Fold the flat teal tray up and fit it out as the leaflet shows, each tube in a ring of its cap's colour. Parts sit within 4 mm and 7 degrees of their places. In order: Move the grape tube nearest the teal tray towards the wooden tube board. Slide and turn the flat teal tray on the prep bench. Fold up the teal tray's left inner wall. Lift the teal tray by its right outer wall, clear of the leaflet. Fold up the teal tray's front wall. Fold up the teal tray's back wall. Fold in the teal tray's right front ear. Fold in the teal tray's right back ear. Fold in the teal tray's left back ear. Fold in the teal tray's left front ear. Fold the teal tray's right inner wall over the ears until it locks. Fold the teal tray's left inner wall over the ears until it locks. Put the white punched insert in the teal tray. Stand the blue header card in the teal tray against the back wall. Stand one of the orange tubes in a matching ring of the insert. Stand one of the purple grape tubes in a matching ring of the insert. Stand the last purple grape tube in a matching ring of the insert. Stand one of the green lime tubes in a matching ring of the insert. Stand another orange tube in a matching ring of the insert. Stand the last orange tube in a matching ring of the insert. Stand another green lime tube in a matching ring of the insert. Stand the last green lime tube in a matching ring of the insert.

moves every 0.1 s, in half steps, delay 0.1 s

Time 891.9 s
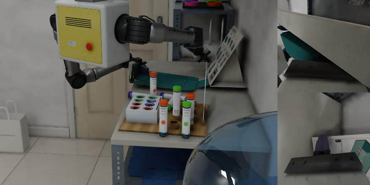C520 R606656822561564546572431502000e567600723 L511657771566516426575498566000e410665767

hold
hold
R514508497
R515508498 L494502491
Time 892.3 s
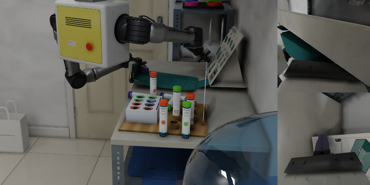C520 R606656822561564546572431502000e567600723 L511657771566516426575498566000e410665767

R518510497 L493502489501496503500
L491502488499494502500
R521512497 L491502485499494502500
R523514498 L490504482500494504500
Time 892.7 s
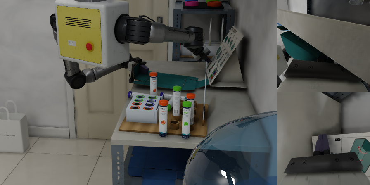C520 R606655821561565546572431502000e567600723 L511657770567516428574497568000e409666766

L490504482500494504500
L489504479
L489504479501494503500
L489502479
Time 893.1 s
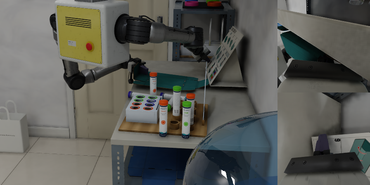C520 R605655821561565546572431502000e567600723 L511657769568516429573497569000e408666765

R527514498501500498500 L489504479500494504500
hold
hold
L498500487499496502500
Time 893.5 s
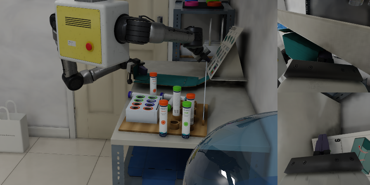C520 R606655822561565546572431501000e567600723 L509658768569517430572498570000e406667764

hold
hold
hold
hold
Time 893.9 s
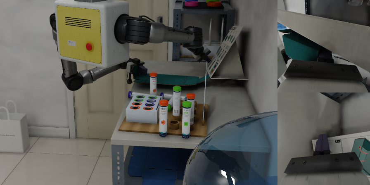C520 R606655822561564546572431501000e567600723 L509658768570517430571498570000e406667763

L500502488
hold
hold
hold
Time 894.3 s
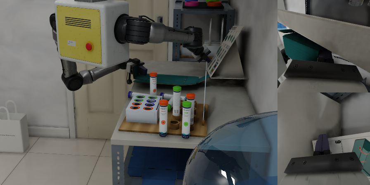C520 R606655822561564546572431502000e567600723 L509658767570516430571499570000e406667763

hold
hold
hold
R519512493 L504500498500500500500
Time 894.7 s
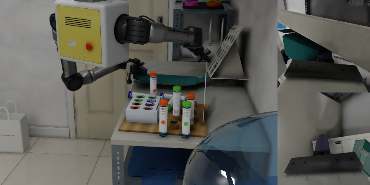C520 R606656822561564546572431502000e567600723 L509658767570517430571498571000e406667763

R518510490 L504500505500504500500
R516510489 L506500509499504502500
R515508491e502498497 L506500509501504503500
R514508492e501496498 L507502511502504501500
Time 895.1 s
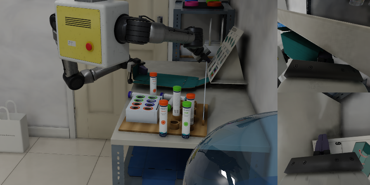C520 R606656821561565546572431502000e568600722 L510658769567517428573499568000e408666766

R513504494 L505500515500504500500
R511504493 L506500518500504500500
R511502493 L509500515500504500500
R509502494 L510500514500504500500
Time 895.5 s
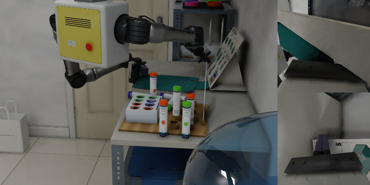C520 R606656820561565546572431502000e568599722 L511658773565517426576498565000e411665769

R507500493 L509500512500506500500
R507500493 L508500514500506500500
R504498493 L508500514500504500500
R504498493 L508500514500504500500
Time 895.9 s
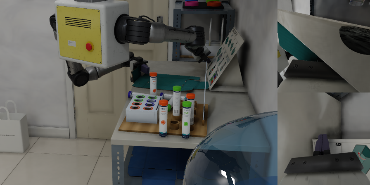C520 R605656819561564546572431502000e569599721 L513658776562517423578498562000e414663772

R503500495 L507500511500504500500
R503500495 L506500506500504500500
hold
hold
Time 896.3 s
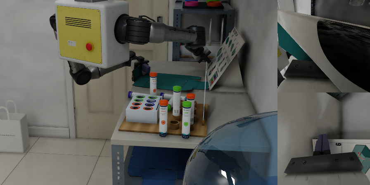C520 R605655819561564546572431502000e570598720 L514658778560517421580498560000e416662774

hold
R503502499
hold
L498502496
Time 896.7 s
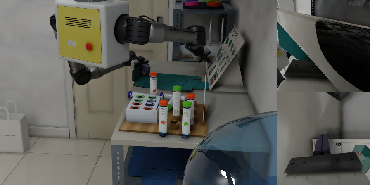C520 R605655819561564546572431502000e570598720 L514658778560517421580499560000e416662774

hold
hold
hold
hold
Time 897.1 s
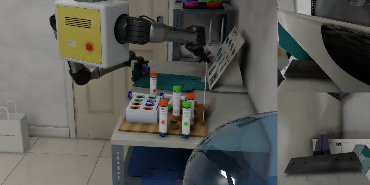C520 R605655819561564546572431502000e570598720 L513658777560517421580498560000e415662774

hold
hold
hold
hold
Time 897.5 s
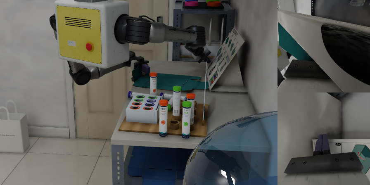C520 R605655819561564546572431502000e570598720 L513658777560517421580499560000e415662773

hold
R503500499
hold
hold
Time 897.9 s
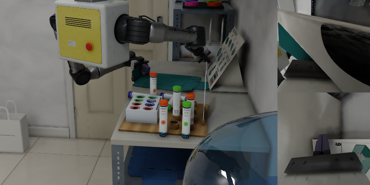C520 R605655819561564546572431502000e570598720 L513658777560517421580499560000e415662773

R496498495
R486498489
R480504476
R481512462
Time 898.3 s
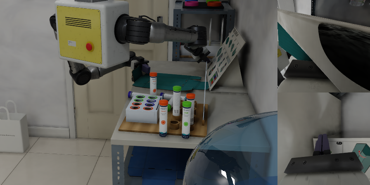C520 R603655816561564546572430502000e572598718 L513658777560517421580499560000e415662773

R485518456
R488518455
R495514466
R505512477
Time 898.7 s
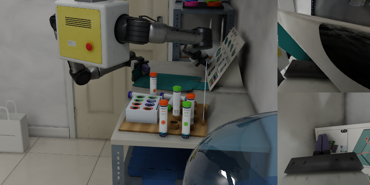C520 R600659807561564546572430502000e577599710 L513658777560517421580499560000e415662773

R512512489
R516514493
R517514499 L500502500
R516514505 L499502502
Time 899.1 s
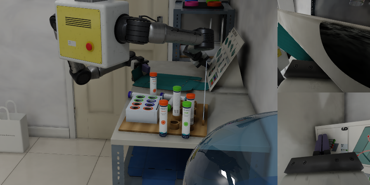C520 R602659806561564547572430501000e578599709 L513658778560517421580498560000e416661774

R515514509 L500502504
R513514513e488502519 L500502507
R512514515 L500500507
R514512516 L500500507
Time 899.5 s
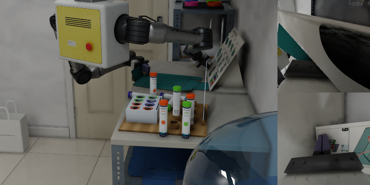C520 R602660808562564546572430501000e576599711 L514658780559517421580498560000e417661775

R514512516 L502500508
R514512516 L502502508
R514512516 L502500508
R514510516 L502500508
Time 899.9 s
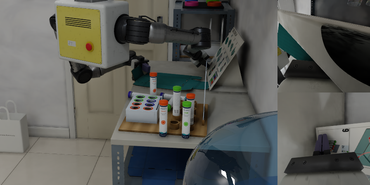C520 R602660811561564546572430501000e574599714 L514658783559517421580498560000e417660776

R515510514 L502500508
R515510514 L502500508
R514510516 L502502508
R516510517 L502500508
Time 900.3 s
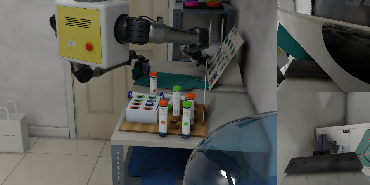C520 R602660814561564546572430501000e572600717 L514658785559516421580498560000e418659778

R514510516 L502500508
R515510514 L503502507
R515508514 L503502507
R515508514 L503502507
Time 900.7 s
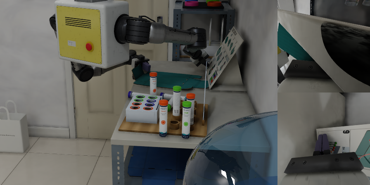C520 R603660816561565546572431501000e570601719 L514658787559517421580498560000e419658779

L502502504
hold
R513508501
L500500496
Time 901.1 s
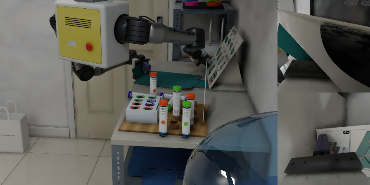C520 R603660818561565546572431501000e569601720 L515658788559517421580498560000e420658779

hold
hold
hold
hold
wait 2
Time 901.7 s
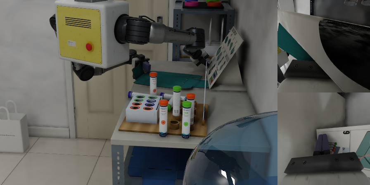C520 R603660818561565546572431502000e569601720 L515658789559517421580498560000e420658780

hold
L500504493
hold
hold
hold
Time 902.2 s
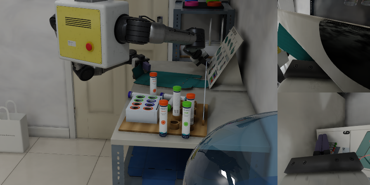C520 R603660818561565546572431502000e569601720 L515658789559517421580498560000e420658780

R515508498 L496502483499496502500
R517510496 L491502476499492502500
R519512495 L489504472499492502500
R522512495 L488504469499492502500
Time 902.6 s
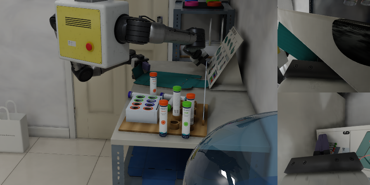C520 R603660818561564546572431502000e569601720 L513658786561517423578499562000e417659777

L493502477500490500500
L492500479500492500500
L492502479500492500500
L493500477500492500500
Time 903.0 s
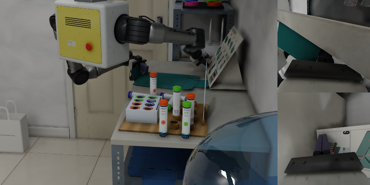C520 R603660818561564547572431502000e569601720 L511658782566517427575498567000e412662773

L494500475500494500500
L494502475500494500500
L494502475499492502500
L494500475497492501500
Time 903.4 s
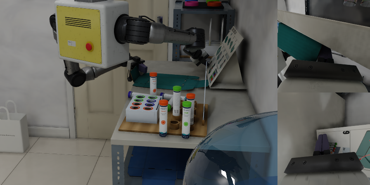C520 R603660818561564547572431502000e569601720 L509658778569517430571498570000e408664770

R520514491 L494500475498492499500
L495502474500494500500
L495502471499494502500
L495502474499492502500
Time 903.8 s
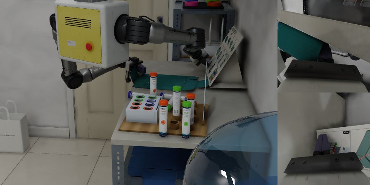C520 R603660818561564546572431502000e570601720 L508658775572517433568498573000e404666766

L498502477
hold
hold
hold
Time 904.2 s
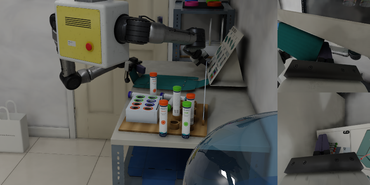C520 R603660818561564546572431501000e570601720 L507657773573517434567498574000e403666765

hold
hold
hold
hold
